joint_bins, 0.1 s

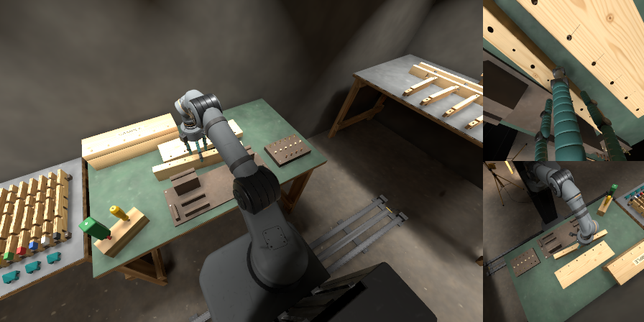R joints 10 -15 66 60 -18 64 -96, 698 12 97, 0 -1 -100, 99 -10 0, 80. Torso joints 857. Base. Camera 6 132 865, 55 -30 -78, -48 -88 0

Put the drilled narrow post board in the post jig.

127 129 136 124 130 123 129 160 128 128 128 128
